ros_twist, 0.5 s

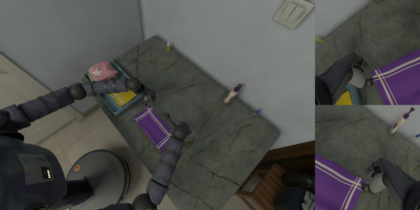R 688 -184 63, -27 13 -95, 96 4 -26, 20, tips 15 23 124, 15 71 125, 6 43 75, -10 41 66, -21 39 59. L 677 66 63, -25 -15 -96, -96 -4 26, 19, tips 15 -23 125, 15 -71 125, 7 -43 74, -10 -41 66, -22 -39 59. Base. Camera 473 -303 876, 26 36 -90, 79 -62 -2

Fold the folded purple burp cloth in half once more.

right_twist: {linear: {x: -0.005, y: -0.001, z: 0.032}, angular: {x: 0.02, y: -0.25, z: 0.00}}
right_gripper: {position: 0.020}
right_thumb: {thumb_x: 0.000, thumb_y: 0.000, thumb_z: 0.000}
right_index: {index_x: 0.000, index_y: 0.000, index_z: 0.000}
right_middle: {middle_x: 0.000, middle_y: 0.000, middle_z: 0.000}
right_ring: {ring_x: 0.000, ring_y: 0.000, ring_z: 0.000}
right_little: {little_x: 0.000, little_y: 0.000, little_z: 0.000}
left_twist: {linear: {x: -0.008, y: 0.001, z: 0.035}, angular: {x: 0.01, y: -0.26, z: 0.00}}
left_gripper: {position: 0.019}
left_thumb: {thumb_x: 0.000, thumb_y: 0.000, thumb_z: 0.000}
left_index: {index_x: 0.000, index_y: 0.000, index_z: 0.000}
left_middle: {middle_x: 0.000, middle_y: 0.000, middle_z: 0.000}
left_ring: {ring_x: 0.000, ring_y: 0.000, ring_z: 0.000}
left_little: {little_x: 0.000, little_y: 0.000, little_z: 0.000}
cmd_vel: {linear: {x: 0.000, y: 0.000}, angular: {z: 0.000}}
